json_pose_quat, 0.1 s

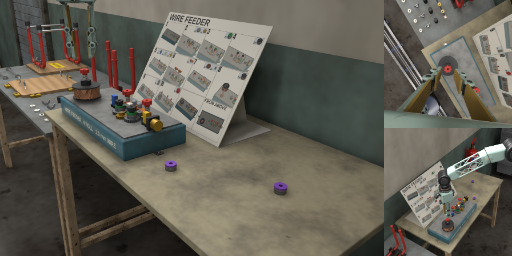R 795 598 1066, 0 0 -100, 80 -60 0, 42. Base. Camera 309 -644 1308, 57 73 -38, 79 -61 1
{"arm": {"position": [0.795, 0.598, 1.066], "rotation": [0.001, -0.895, -0.447, -0.002], "gripper": 0.042}, "base": [0.000, 0.000, 0.000]}

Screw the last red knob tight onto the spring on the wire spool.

{"arm": {"position": [0.795, 0.598, 1.106], "rotation": [-0.001, -0.895, -0.447, 0.001], "gripper": 0.082}}
